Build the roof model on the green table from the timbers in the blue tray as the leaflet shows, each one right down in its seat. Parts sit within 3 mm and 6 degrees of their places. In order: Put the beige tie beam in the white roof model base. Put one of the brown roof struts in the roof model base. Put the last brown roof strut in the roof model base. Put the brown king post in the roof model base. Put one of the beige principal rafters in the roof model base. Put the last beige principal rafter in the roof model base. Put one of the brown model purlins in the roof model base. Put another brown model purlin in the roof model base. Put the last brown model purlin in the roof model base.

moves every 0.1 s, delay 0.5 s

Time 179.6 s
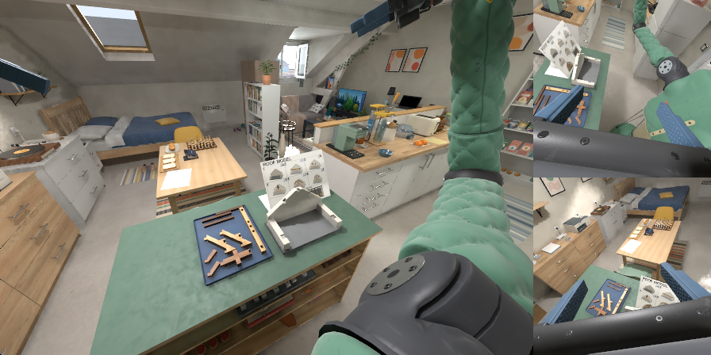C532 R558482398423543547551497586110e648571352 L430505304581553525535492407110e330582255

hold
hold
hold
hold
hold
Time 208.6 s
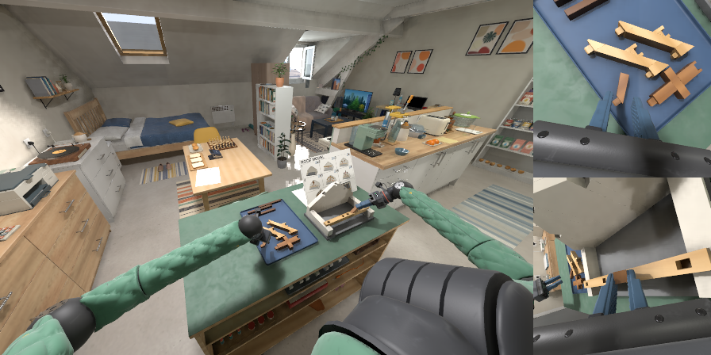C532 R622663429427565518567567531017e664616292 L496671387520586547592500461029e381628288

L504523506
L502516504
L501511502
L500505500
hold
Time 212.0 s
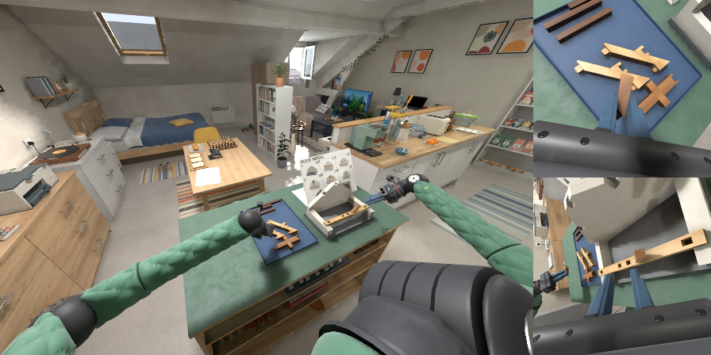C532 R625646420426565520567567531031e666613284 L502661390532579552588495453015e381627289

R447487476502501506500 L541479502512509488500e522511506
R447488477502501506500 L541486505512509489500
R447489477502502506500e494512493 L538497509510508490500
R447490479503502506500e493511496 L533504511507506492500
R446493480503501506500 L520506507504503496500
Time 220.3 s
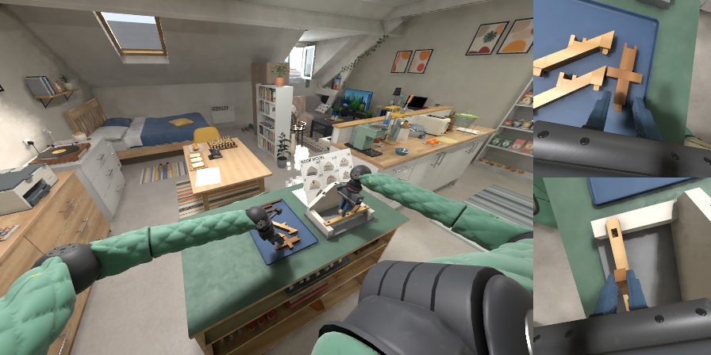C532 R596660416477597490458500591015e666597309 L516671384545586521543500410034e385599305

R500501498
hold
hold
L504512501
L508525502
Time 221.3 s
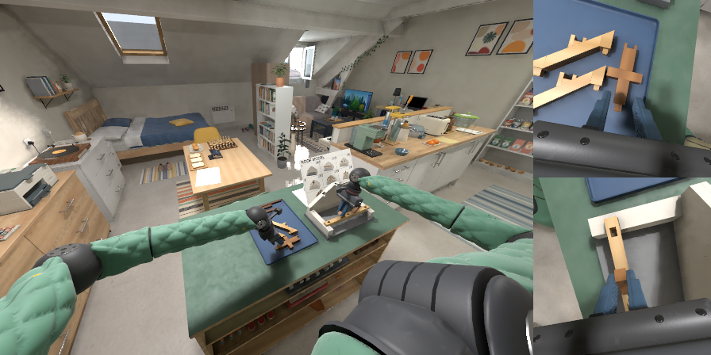C532 R596663417477597490458500591015e666597310 L517674384546587521543499410034e388603306

hold
hold
R500501498500500500510 L501498498500500500466
hold
L500498498
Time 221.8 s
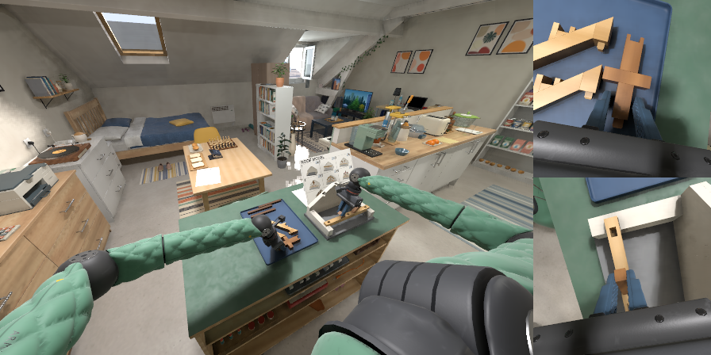C532 R596663416477597490458500591015e666597310 L520684386545587521543500410034e391607306

hold
hold
R499497498
hold
hold
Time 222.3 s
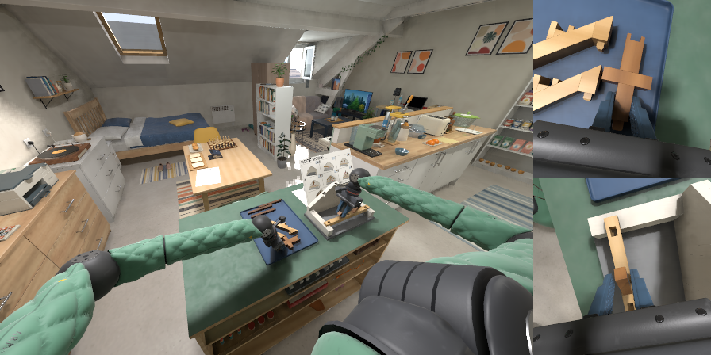C532 R596664416477597489458500591025e666597309 L520685386545587521543500410022e392607306

hold
R502488500 L500488499
R504478500 L500476499
R506467501 L500463500502503498500
R505464500500500501500 L500459501504506497500e494483504
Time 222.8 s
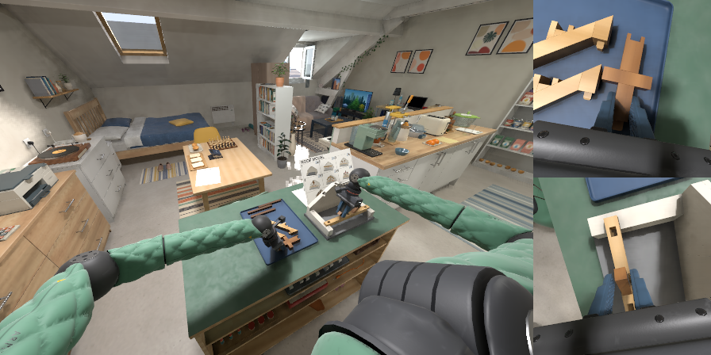C532 R596664416477597490458500591025e666597309 L520685386545587521543500410021e392607306

R499462496502501507500 L500462502507510495500
R492465491504503513515 L500468504509512493500
R487473487505504517500e499523479 L501473504509514492500
R483480485505504517500 L502473506510514492500
R481486484505505518500 L501474507510514492500
R480488483505505518500 L500475508510514492500
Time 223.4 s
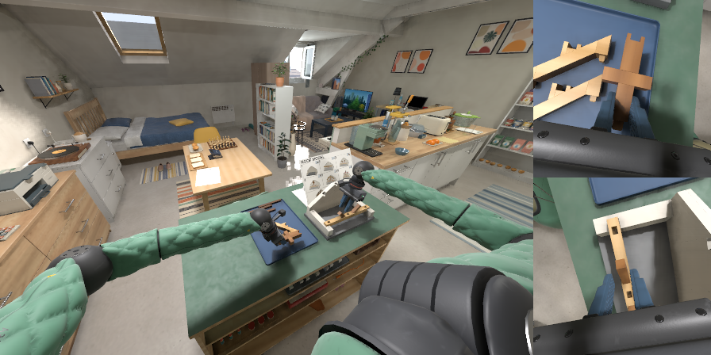C532 R598653417477597490458500591025e666597308 L520673386547585522539502408021e388602307

R479491483505505518500 L500475509509514492500
R478492483505504518500 L500476510509515492500
R478494483505504519500 L500476512510515492500
R478494484505504518500 L501477513510514492500
R478496484505505518500 L503479514510514492500
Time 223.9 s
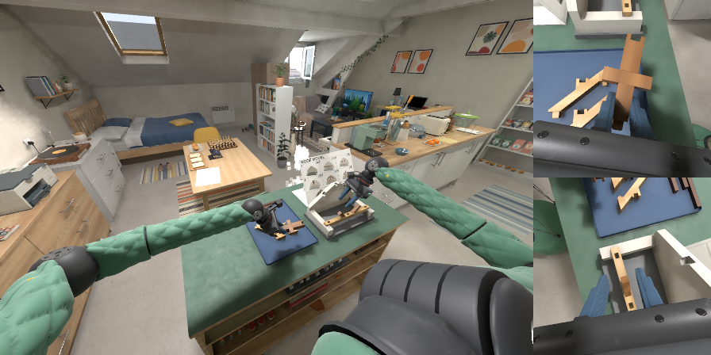C532 R591640412451587500467481593040e666610295 L521658389563575522518514403021e383601304

R478496484505505518500 L504482515510514492500
R478497485505505519500 L506486517510514492500
R478496485506504519500 L509491518510514492500
R478496486506504518500 L516501514509513493500
R478497486505505518500 L519509510508510494500
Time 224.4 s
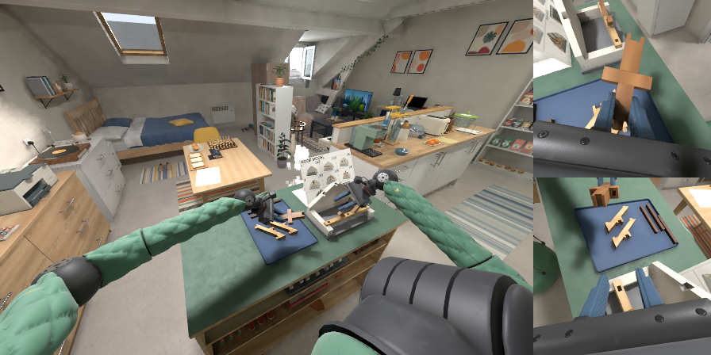C532 R580637404427568512483465592040e659629280 L521647396577562515495529404021e384608302

R477498488505505518500 L514508504505506497500
R476498489505504518500
R472498492505504516500
R470499494504503513500
R480499497503502508500 L500498499
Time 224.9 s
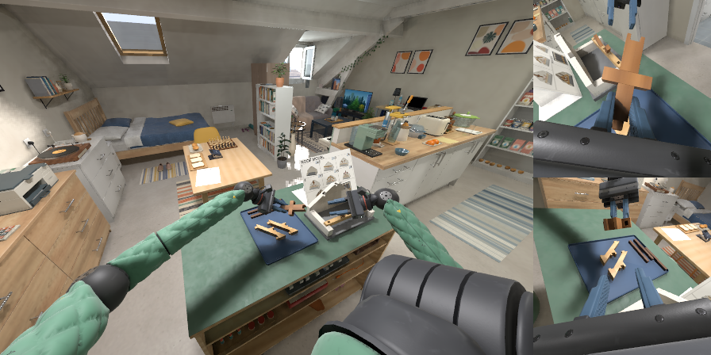C532 R568636397411537525505453588040e641653263 L526643405588548502476547415021e401620304

hold
hold
hold
R500498498
hold
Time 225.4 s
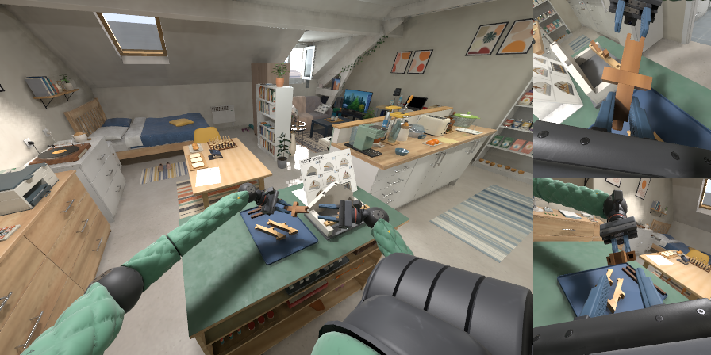C532 R555636394406510533524451583040e623669255 L529644406589547501474550417021e404621305

L498498498
L498498498
hold
hold
hold
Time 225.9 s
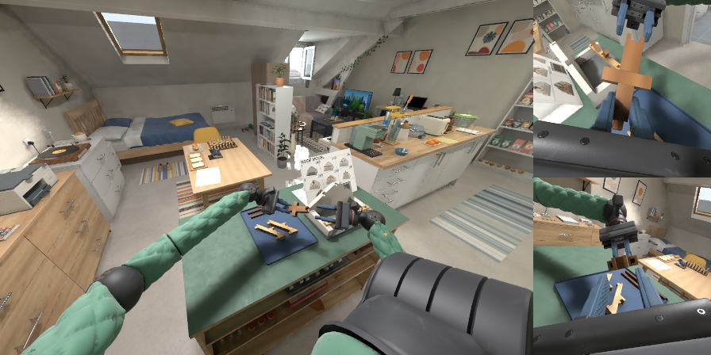C532 R554636394406508534526450583040e622669255 L529645406588547501474550417021e403621304

R485501503
R471503508
R467503509
R473502508
R480501505
R486500503
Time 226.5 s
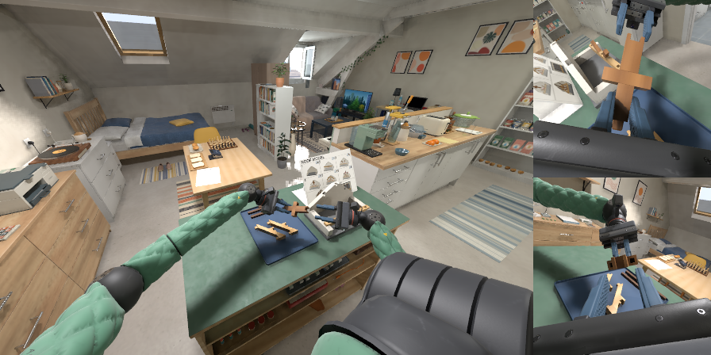C532 R554636394406508534526450583040e621669256 L529644406588547501474550417021e403621304

hold
R498498499
hold
R499499499500500500460
hold
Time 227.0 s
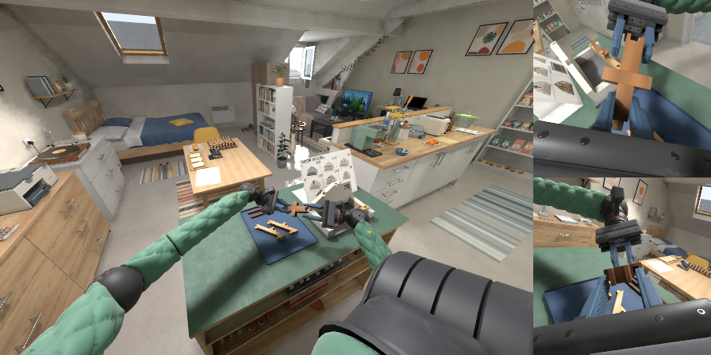C532 R541638398406508534525450583040e619672262 L529645406588547501474550417021e404621304

hold
R500498498
hold
hold
hold
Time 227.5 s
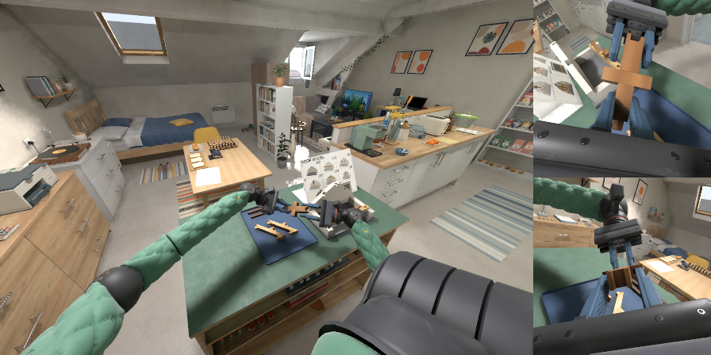C532 R539639399406508534526450583028e618672263 L529644406588547501474550417021e403621304

hold
L500498499500500500510
L500498499500500500508
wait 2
R505501498 L495495498
R515506499 L486491498
R526503500499502499500 L474488499500500501500
R535493503496504498500 L465488500499500502500
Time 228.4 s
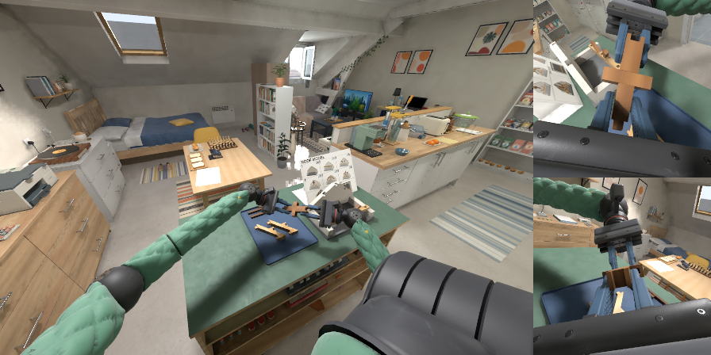C532 R539639399406508534526450583026e618672263 L529644406588547501474550417031e404621304

R538487505493507496500 L461494503497500506500
R532488505490510495500 L464507505494501512500
R529490505488512494500 L465517508492501517503
R526491504487513494500 L469523507491501518500
R526491504486513494500 L470525507491501518500
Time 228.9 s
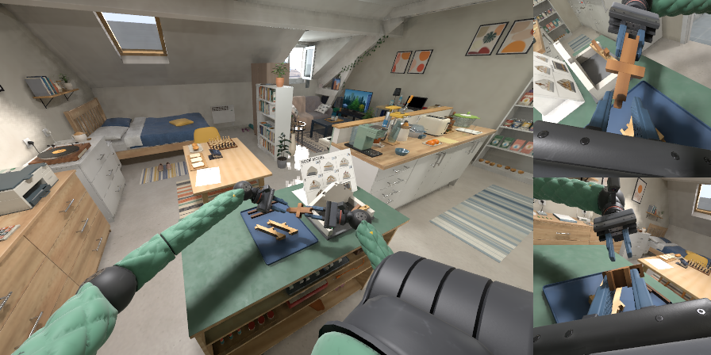C532 R547640399407509535527451583026e619671261 L522641406588548501474550417029e400620303

R525491503486513494500 L471526506491501518500
R525491502487513493500 L472528506492501518500
R526492502487513493500 L475530505492501518500
R527492502486513493500 L478532504492501518500
R526493502486513494500 L484534502493501516500
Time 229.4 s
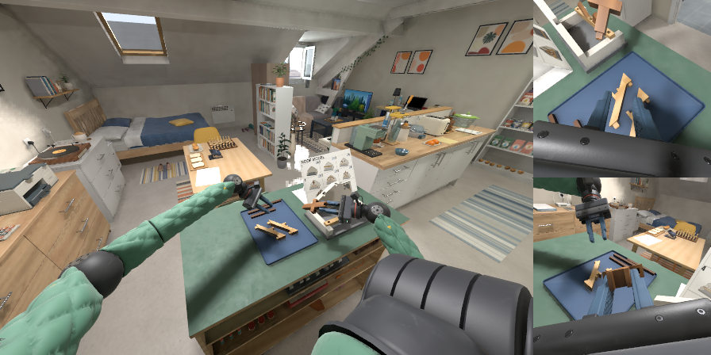C532 R563635402416526548538465586026e634660258 L504648410575566493463532413032e394608307

R526493502487513493500 L490527500495501511500
R526493502487513493500 L496514499
R525493501487512493500 L498502498500500502500
R526493501487512494500 L499498498
R527494502487513494500
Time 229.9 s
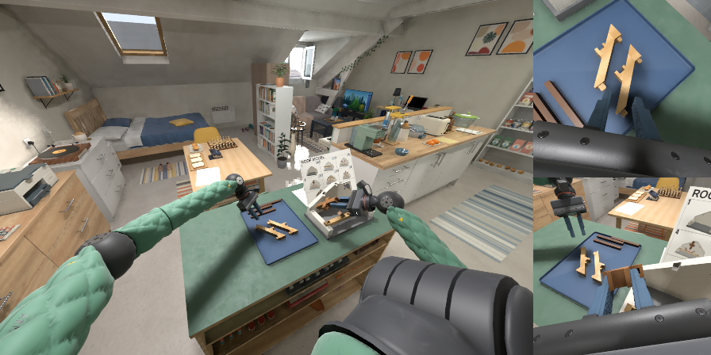C532 R576632404433548556554481582026e649645258 L492665414551584481456506411032e401599314

R527495503486513493500
R527495503486513493500
R527496503486512493500
R527497504486513493500
R526498505486513493500
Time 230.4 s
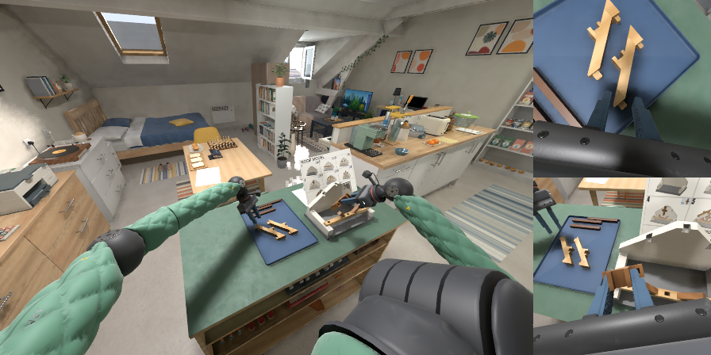C532 R589630405452568555570492571026e658633262 L489670414545587478455500411032e406598315

R526502509487512493500e501492531
R526509516489511494500e497498534
R518517522492508496500
R506523525496504497500
R495522522499501499500
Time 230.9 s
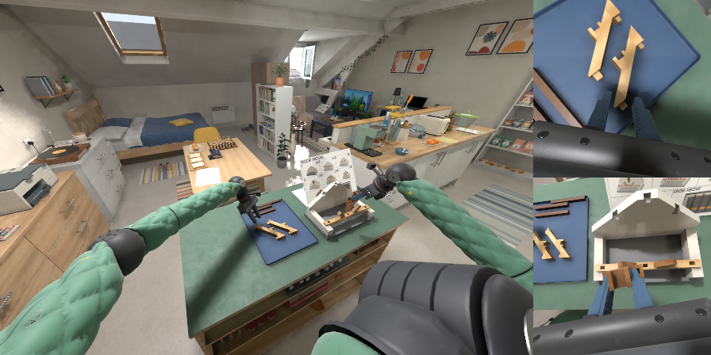C532 R605629408474587543585500552026e666618273 L489671414545587478455500411032e406598315

R492517516
R493510510
R497504503
R499499500
hold
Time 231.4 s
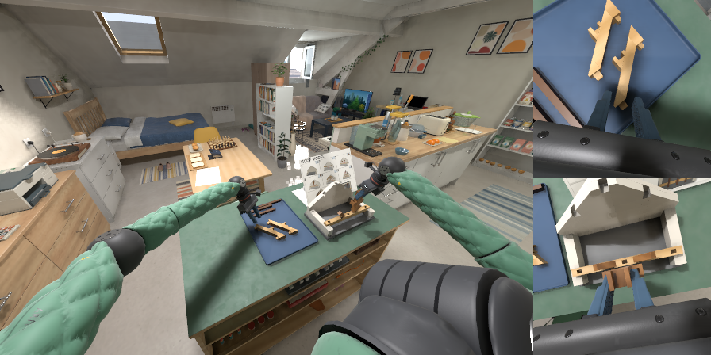C532 R612637418484593534591500542026e665616283 L489670414545587478455500411032e406598315

hold
hold
hold
L501499498
L501499498
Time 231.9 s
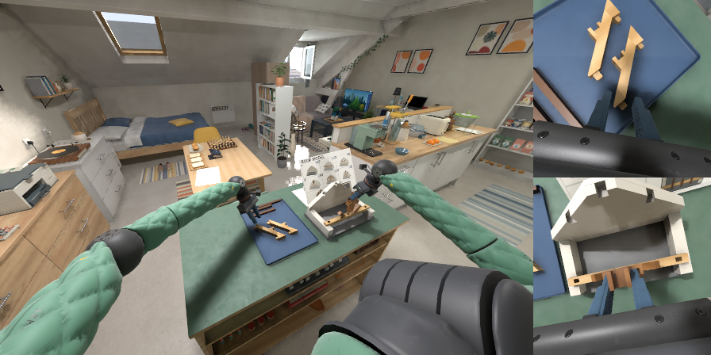C532 R610641422484593534591500542026e665616288 L489670414545587478455500411032e406598315

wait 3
R500500498
R499503498
R499504498
R500504498
R500503498
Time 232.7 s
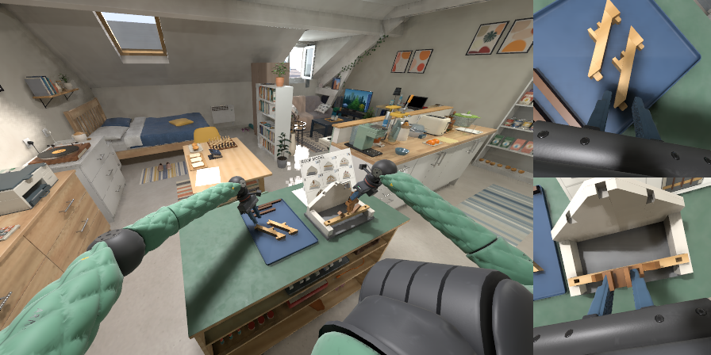C532 R610641422484593534591500542026e665616288 L490670414545587478455500411032e406598315

R500503498
R500503498
R500504498
R500504498
R500504498
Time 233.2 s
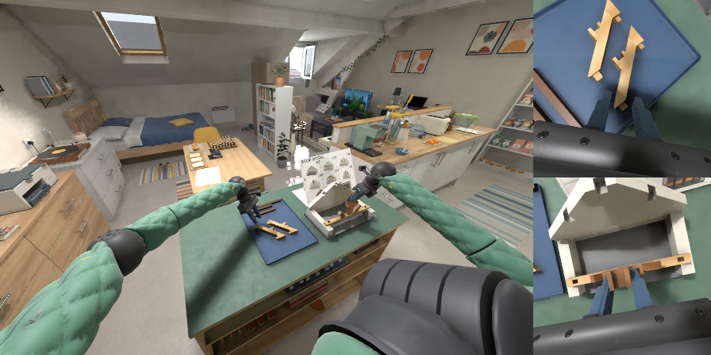C532 R610644422484593534591500542026e664616287 L490670414545587478455500411032e406598315

R500504499
hold
hold
R499499498 L503512496
L506524494
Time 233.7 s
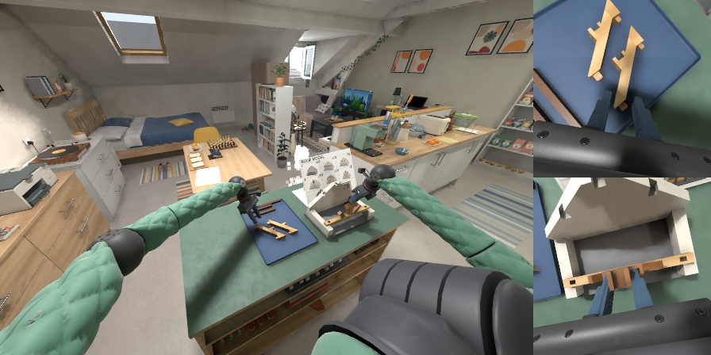C532 R610647422484592535591500542026e664617286 L490670414545587478455500411032e406598315

L508529493
L506523495
L504517496
L503510497
L502504497
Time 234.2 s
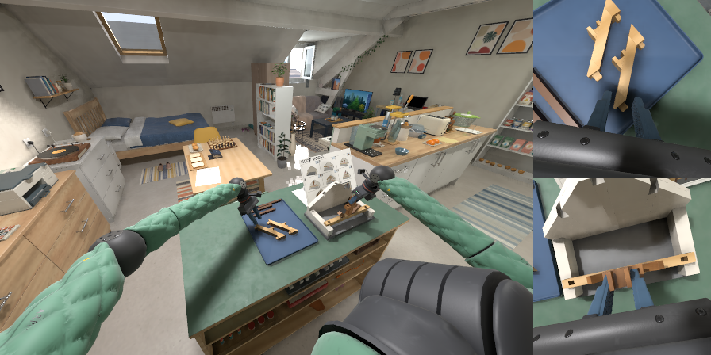C532 R610648422484592535591500542026e664618286 L491674413545587478455500411032e407599315

hold
hold
R500499498500500500510 L500498498500501500468
hold
L500498498500500500500
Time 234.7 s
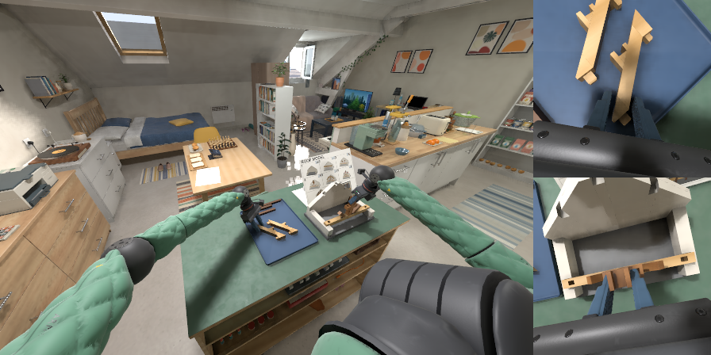C532 R610648422484593535591500542026e664617286 L493684412545587478455500411032e411605314

hold
hold
hold
hold
hold
hold
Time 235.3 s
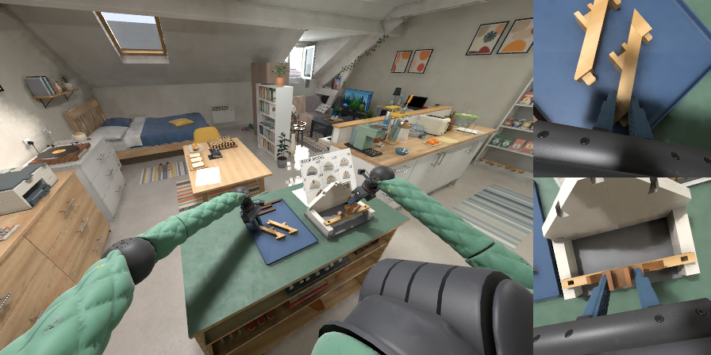C532 R610648422484593535591500542036e664618286 L493684412545587477454500411019e411605314

hold
hold
L500497498
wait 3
R501489495 L500487499
R503478491 L500475499
R504467487 L502461498503501498500
R502463485500500501500 L503457497505502496500
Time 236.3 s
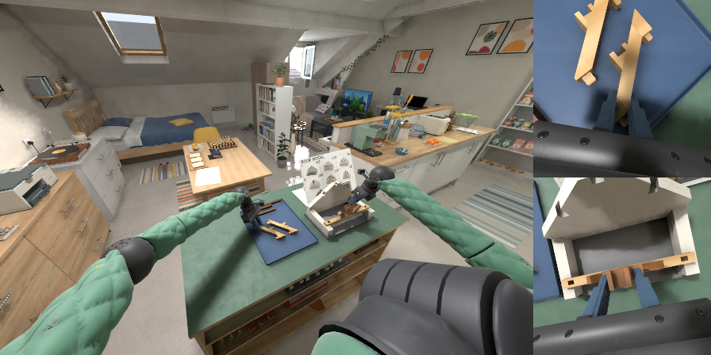C532 R610648422484593534591500542036e664617286 L493684412545587477455500411018e411605314

R493464484500498503500 L505459498510503494500
R483469483500497505500 L508466498513504491500e485496496
R475474483501495507500 L510470498515504490500
R472479483501495507500 L512472498515504489500
R469482482501494508500 L514473497516504489500
R466485481501494509500e497505502 L514473496516504489500
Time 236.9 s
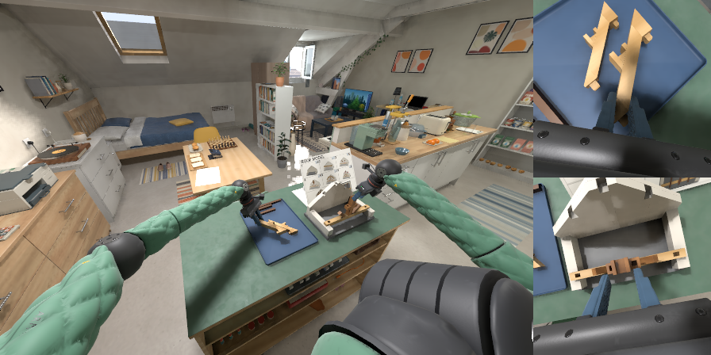C532 R611635417483592535591501542036e665617284 L494669411547586481453506412018e402599314

R464489482500494509500e496506504 L516473495516505489500
R463492483500494509500e495508505 L518474495516505490500
R462494484501493509500 L520476494516504489500
R463497484501494509500 L520477494516504489500
R462498484501494509500 L521478494516504489500
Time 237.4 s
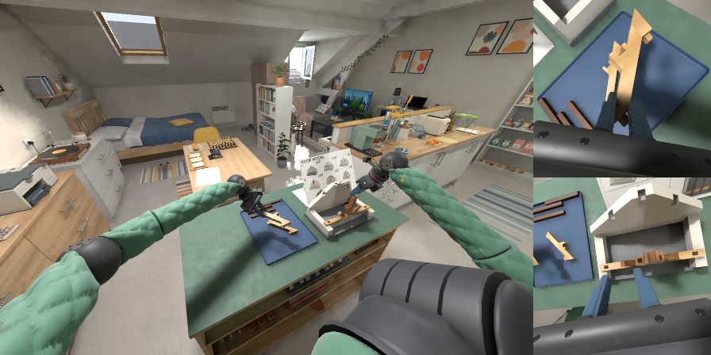C532 R599625410471589534587509549036e664620283 L500657411559580498451534420018e393600309

R461498484501494509500 L524479494516505490500
R462501486501493509500 L525482494516505490500
R462503487501494509500 L526484494516504490500
R464505489501495508500 L526488495516504489500
R466507491500495507500 L528490495516504489500
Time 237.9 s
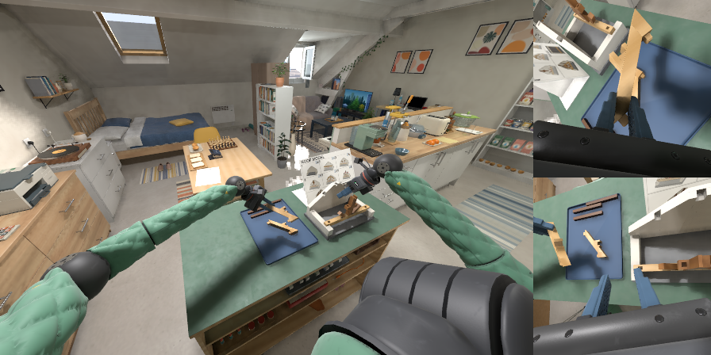C532 R581622403454583531579521558036e661625283 L509644409573567513454563437018e387607304

R469509494500496506500 L531498498514504490500
R473509495501497505500e494504509 L531503500511503493500
R483506497501498503500e497502507 L520504500506502496500
hold
hold
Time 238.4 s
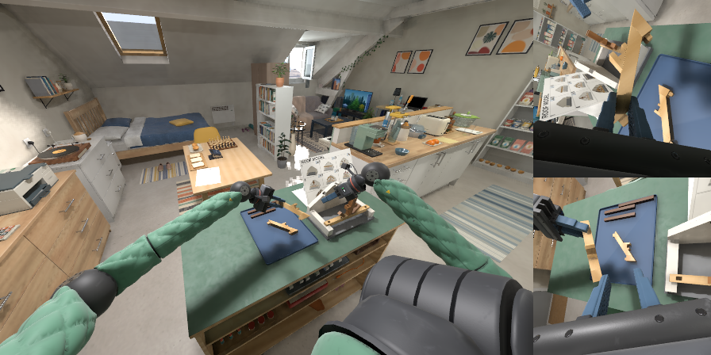C532 R561624397440575527569531566036e657632283 L522636407585547523463585462018e391619300

hold
hold
hold
hold
R501499499
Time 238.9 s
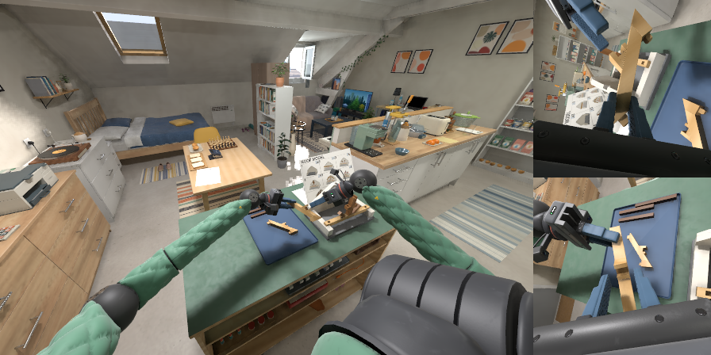C532 R550628395433570524563535569036e654634285 L533637407591534525471593477018e400630297

hold
L500498498
hold
hold
R490508501
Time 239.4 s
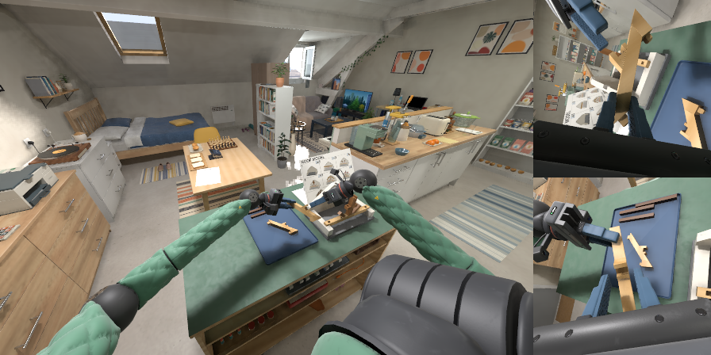C532 R551628395433570524563535569036e654634285 L533637407591534525471593477018e401630298

R480518504499500500500
R476521505
R481518504
R486513502
R491508501
R495503499
hold
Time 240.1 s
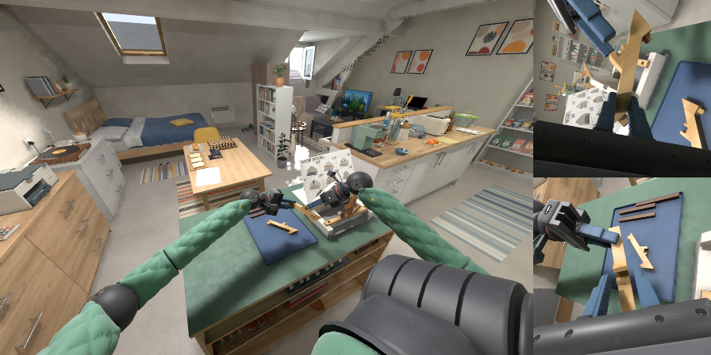C532 R547632397433571524563536569036e654635288 L533637407591534525471593477018e401630298

hold
R500498499500500500465
hold
hold
hold
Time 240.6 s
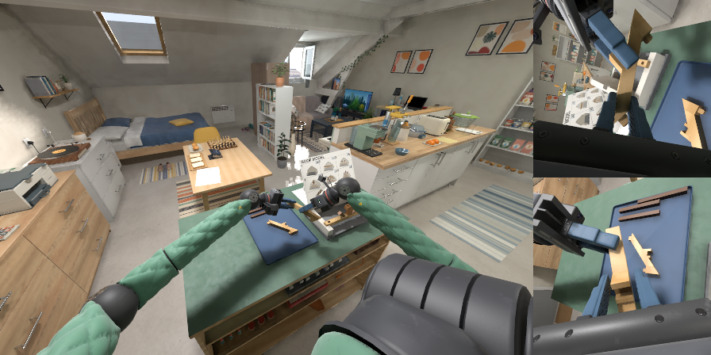C532 R540639398433571524563536569036e652636291 L533637407591534525471593477018e401630297

hold
hold
hold
L500498498501500500510
L500498499501500500508
hold
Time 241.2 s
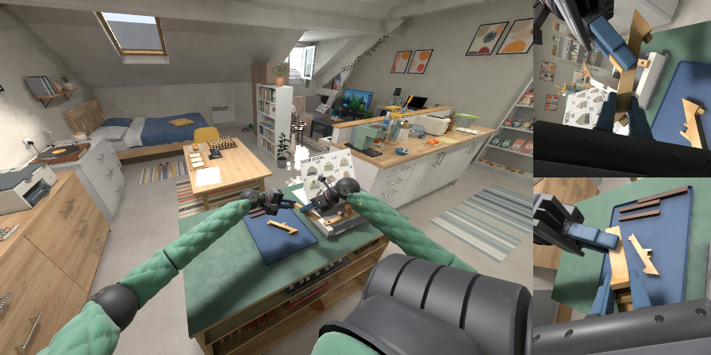C532 R540639398433571524563536569022e652636291 L533637407591534525471593477018e401630297

hold
R501498499 L498498497
R510501501 L490495495
R520503504 L480491492
R529492508499502500500 L470484488
R534479511498505499500 L464480482500499500500
R534473512496509498500 L458482476499497501500
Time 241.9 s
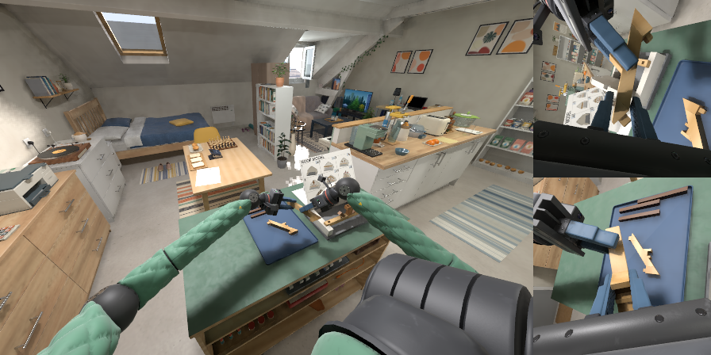C532 R540639398433571524563536569022e652636291 L533637407591534525471593478026e401630297

R531477510493514497500 L454486471498495502500
R529481509491517497500 L451489468497492503500
R527484508491518497500 L451492467496490503500
R527486508491518497500 L451494467496488504500
R527488508492517496500 L453496467496488504500
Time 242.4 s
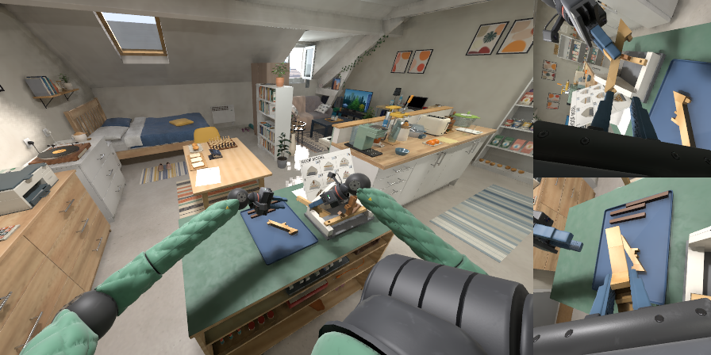C532 R553635403435572525566537565022e653635288 L520631402590534526472593477026e390629293

R528488508492517497500 L452495468496487504500
R528489507491518497500 L451498466495487504540
R528489507491518497500 L451498466495487505540
R528491507491517496500 L451498466496488505540
R529491507491517496500e507483511 L450498466496487505540
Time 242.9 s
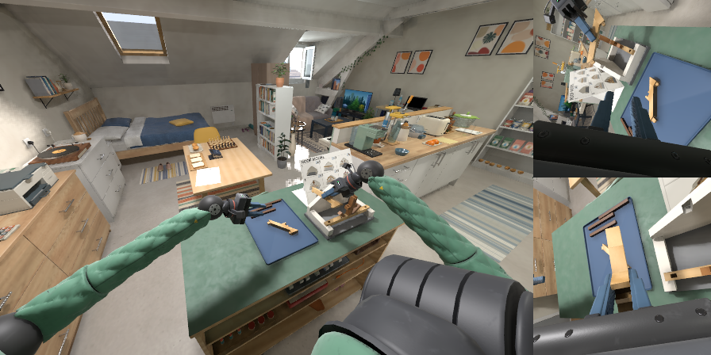C532 R569626409448579532585541534022e658629290 L493627386581542541471589466026e359619275

R528492506492517497500e506483511 L451499466495487504540
R530493507492518497500 L450499466495487504532
R530495507491518497500 L451499466495488504500e477491457
R529495507491517496500 L452500466496488505500e479489458
R529496507491517496500 L451500466496487505500e480489456
